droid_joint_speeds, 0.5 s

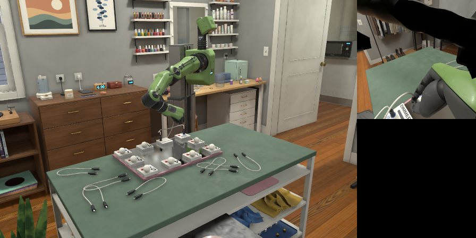R joints -54 87 21 106 102, 187 -634 972, -12 61 -78, 98 19 0, 1, tips 12 35 124, 16 57 126, 7 44 66, -10 42 59. Torso joints 675. Base. Camera 828 -1891 1415, -44 85 -29, 89 45 -2

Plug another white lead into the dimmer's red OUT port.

[-0.02, -0.06, -0.02, 0.14, 0.28, 1.00, 0.000, 0.000, 0.000, 0.000, 0.000, 0.000, 0.000, 0.000, 0.000, 0.000, 0.000, 0.000, 0.000, 0.000, 0.000, 0.000]
